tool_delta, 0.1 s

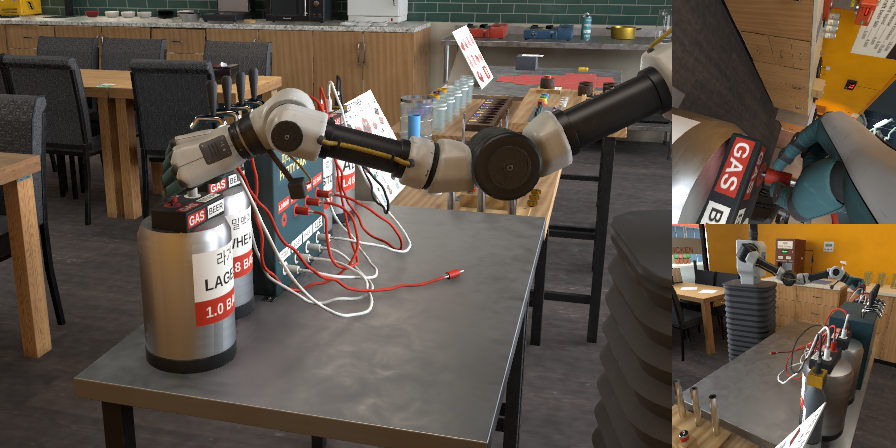R -249 342 1263, -59 56 59, -70 1 -71, 2, tips 12 35 124, 19 59 126, 7 45 62, -10 43 56, -22 42 51. Base. Camera 630, 0 30 95, 100 0 0

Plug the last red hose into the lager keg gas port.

R506498505500501500498t506517494i500481493m500500501r500500500l500500500 B500500500
